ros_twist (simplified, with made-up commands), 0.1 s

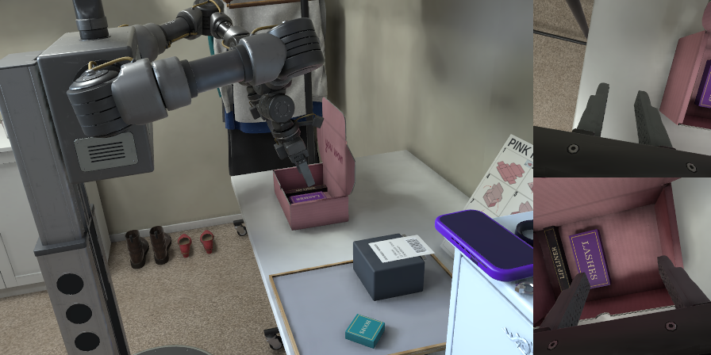R 511 -14 941, 32 0 -95, -3 -100 0, 76. L 500 267 965, 31 -9 -95, -3 -100 9, 30. Base. Camera 188 -1186 1491, 17 90 -41, 97 -22 -8

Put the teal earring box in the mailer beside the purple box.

right_twist: {linear: {x: -0.014, y: -0.259, z: 0.022}, angular: {x: 0.00, y: 0.00, z: 0.00}}
right_gripper: {position: 0.076}
left_twist: {linear: {x: 0.000, y: 0.000, z: 0.000}, angular: {x: 0.00, y: 0.00, z: 0.00}}
left_gripper: {position: 0.030}
cmd_vel: {linear: {x: 0.000, y: 0.000}, angular: {z: 0.00}}
